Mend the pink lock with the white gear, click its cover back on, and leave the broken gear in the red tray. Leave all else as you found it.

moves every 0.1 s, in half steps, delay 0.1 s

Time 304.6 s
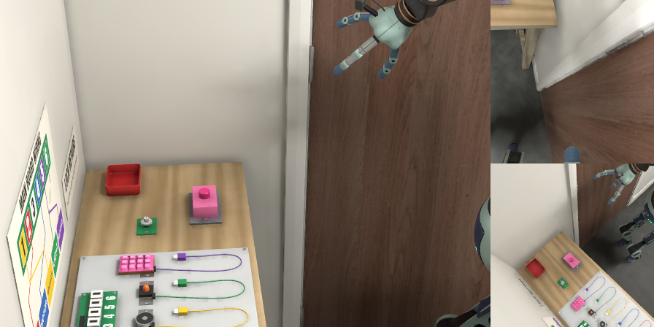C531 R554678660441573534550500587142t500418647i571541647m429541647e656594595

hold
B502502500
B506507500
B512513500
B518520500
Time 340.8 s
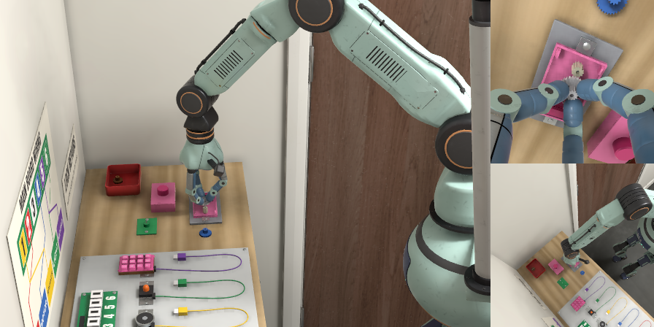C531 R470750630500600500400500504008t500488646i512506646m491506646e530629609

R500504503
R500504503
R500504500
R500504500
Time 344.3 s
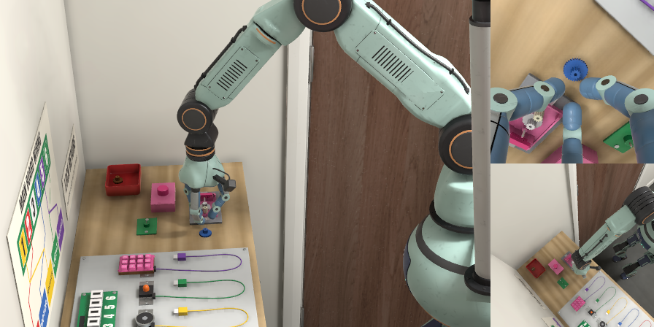C531 R471750610500600501403500476016t500484647i514508647m486508647e531625599

hold
hold
R497516500
R497530500
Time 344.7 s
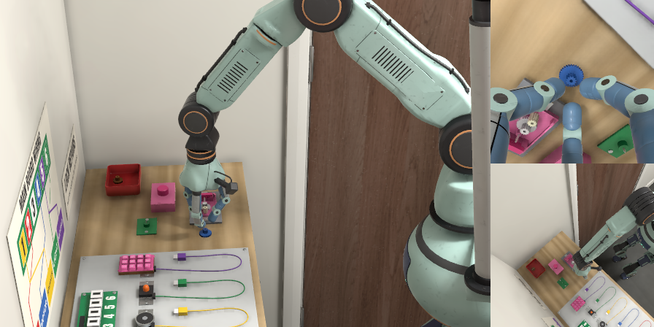C531 R471751609499600500403499475016t500484647i514508647m486508647e530626599

R499528501
R500520500
R500514500
R500512500
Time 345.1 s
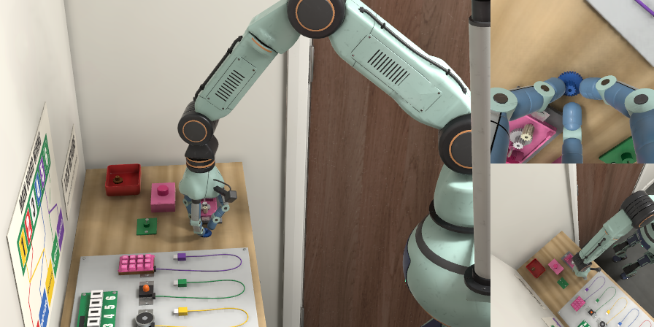C531 R471756609500600500403500475016t500484647i514508647m486508647e528628600

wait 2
Rm501500499
hold
Rt500505500i495497500m505497500
Rm504497500
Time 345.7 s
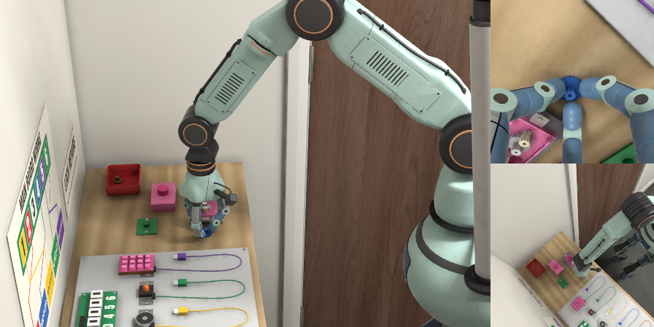C531 R471757609500600500403500475016t500484647i514508647m486508647e527629600

Rt500505500m504497500
Rt500500499i494496500m505497500
Rt500500499i496497499m501499499
Rt500505498i494496497m505497497
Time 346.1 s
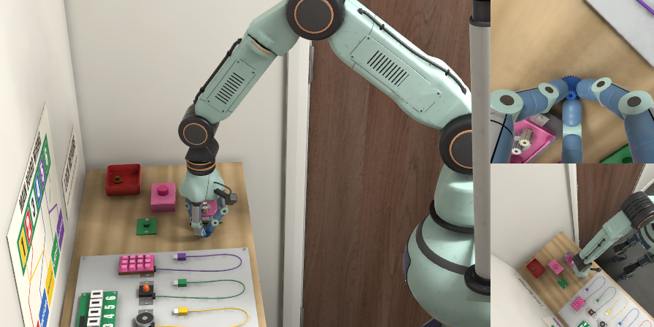C531 R471757609499600500403499475009t500486647i511506648m489505648e528629600

Rt500509497i491495494m510495494
Rt500512495i488493492m513493492
hold
R500496500
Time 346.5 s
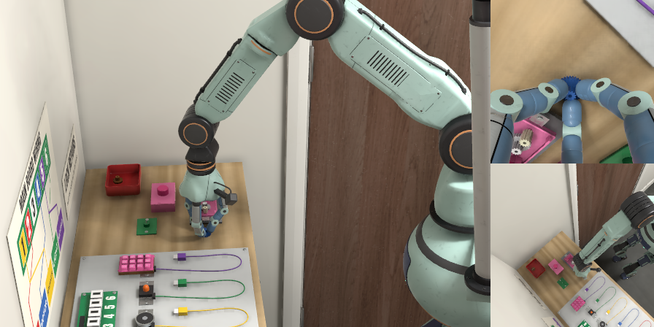C531 R471757609499600500403499475009t500487647i510506648m489506647e528629600

R499484504
R497462523
R498446545
R497454572
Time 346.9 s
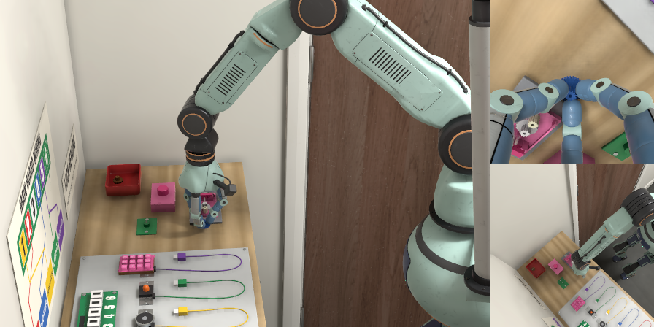C531 R471750614499600500403499475009t500487647i510506648m489506647e531625601

R495472591
R495494591500500497500
R497508575
R496514544
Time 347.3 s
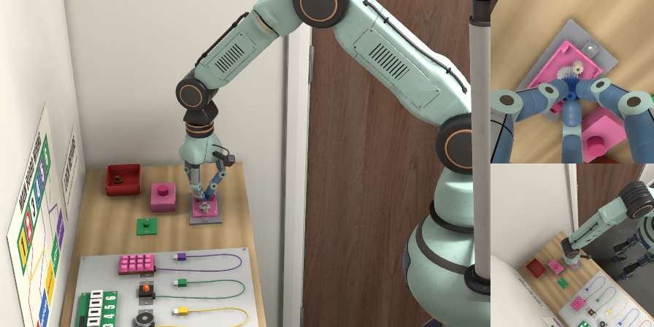C531 R470747631500600499403500475009t500487647i510506648m489506647e532626608

R499516513
hold
hold
hold
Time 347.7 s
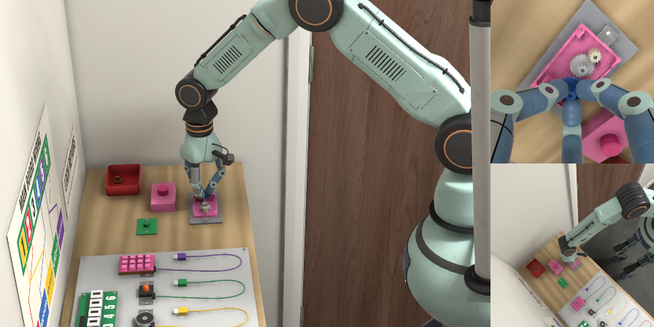C531 R470749635500600500403500475009t500487647i510506648m489506647e530629611

R501502499
R501504499
R501506499
R500506500
R500506500
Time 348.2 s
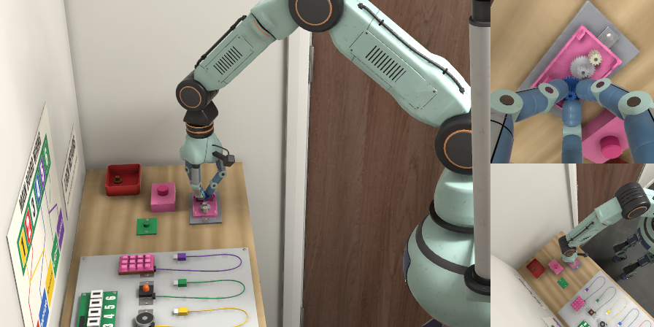C531 R470750634500600500403500475009t500487647i510506648m489506647e530629611

R500506500
hold
hold
hold
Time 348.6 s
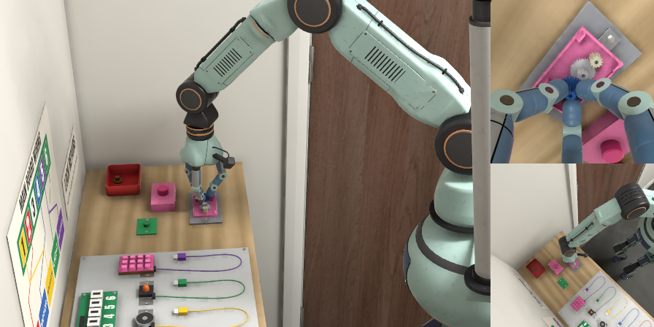C531 R470751634500600500403500475009t500487647i510507648m489506647e530630611

R500504500
R500508500
hold
hold
hold
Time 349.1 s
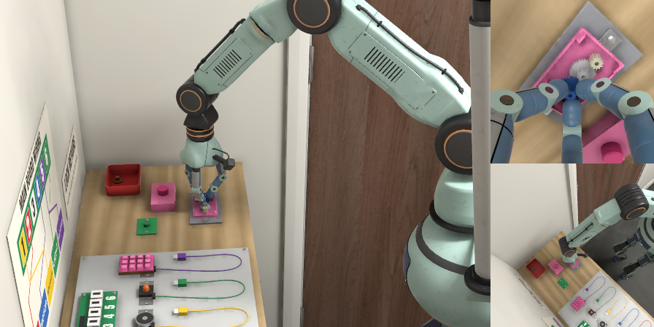C531 R470752634500600500403500475009t500487647i511506648m489506647e530630611

Rt500507496i491495494m509495494
Rt500501498i498499497m502499497
Rt500497499i503501499m498501499
Rm497502500
Rt500497500i504502500
Ri502501500
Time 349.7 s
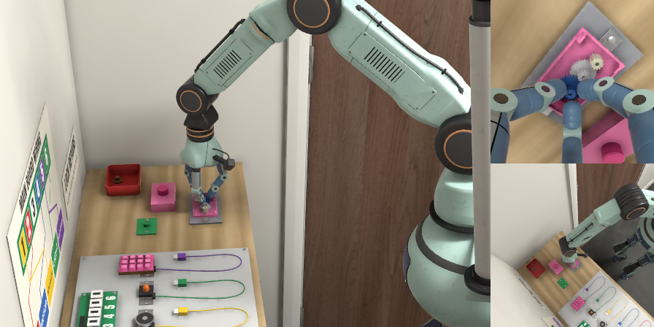C531 R470752634500600500403500475014t500484646i513507646m488507646e530631611

R500494500i502501501
R500486500m498501501
R500478500m499500500
R496474501500502500500
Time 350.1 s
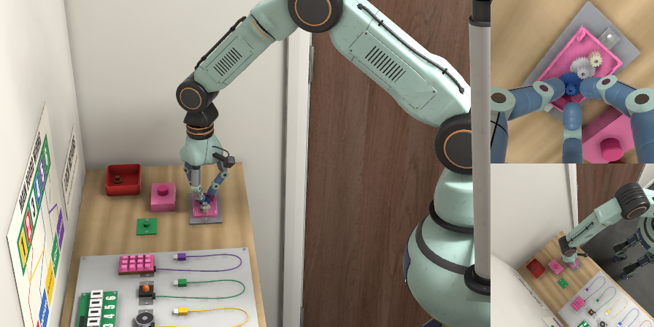C531 R470749634500600500403500475017t500484646i515508647m486508647e531629611

R472478509500510500500i499500500
R444486518500520500500
R418496524500530500500
R407500527500532500500
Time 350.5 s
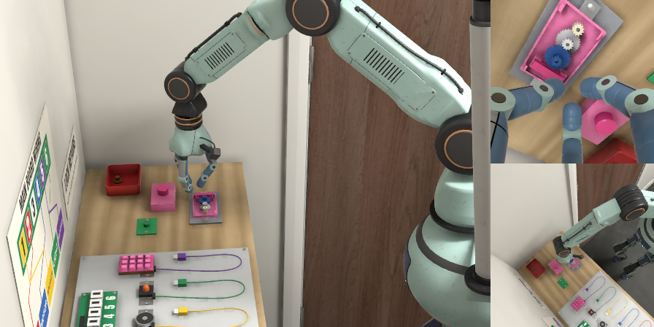C531 R459745638500600500401500489016t500484646i514508647m486508647e527635612

R420502522501528501500
R444502518501520501500
R470500510
hold
